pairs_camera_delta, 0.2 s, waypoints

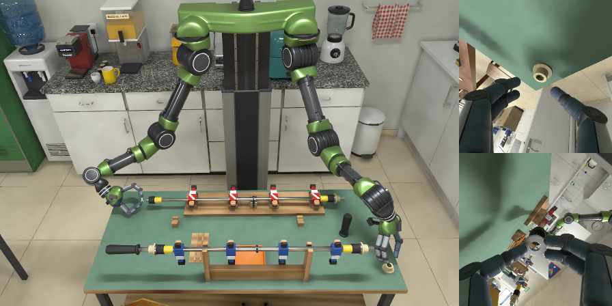R -376 202 1547, 99 14 8, 14 -99 6, 23, tips 0 -20 129, 12 20 130, -12 20 131. L 576 370 1286, 7 99 9, 84 -11 53, 48, tips 0 33 145, 12 -32 146, -12 -32 146. Base. Camera 2022, -3 -78 -62

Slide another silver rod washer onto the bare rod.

R: position x=+0 y=+0 z=+2 rotation rx=-0.2 ry=-0.1 rz=-0.2 grip=-15 thumb thumb_x=+0 thumb_y=+3 thumb_z=-2 index index_x=+0 index_y=-3 index_z=-1 middle middle_x=+0 middle_y=-5 middle_z=-2 | L: position x=+1 y=+7 z=+2 rotation rx=+8.3 ry=+18.6 rz=-0.4 grip=+1 thumb thumb_x=+0 thumb_y=+0 thumb_z=+0 index index_x=+0 index_y=+0 index_z=+0 middle middle_x=+0 middle_y=+0 middle_z=+0 | base forward=+0 left=-1 turn_left=+0.0
